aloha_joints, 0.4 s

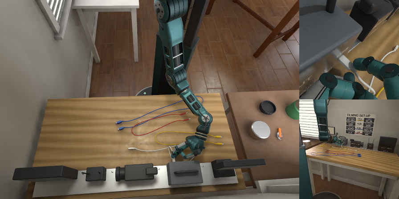R joints -62 15 69 -71 -50 -164, 472 296 56, 76 -44 -48, -54 -83 -10, 24, tips 0 29 105, 14 8 152, -14 8 152. Torso joints 725. Base. Camera 678 224 967, -42 -20 -89, -49 87 3
[-1.086, 0.270, 1.205, -1.245, -0.879, -2.865, 0.16, 0.000, 0.029, 0.105, 0.014, 0.008, 0.152, -0.014, 0.008, 0.152, 0.725, 0.000, 0.000, 0.000]

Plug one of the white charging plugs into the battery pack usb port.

[-1.144, 0.310, 1.221, -1.222, -0.963, -2.883, 0.16, 0.000, 0.030, 0.106, 0.014, 0.008, 0.152, -0.014, 0.008, 0.152, 0.725, 0.000, 0.000, 0.000]
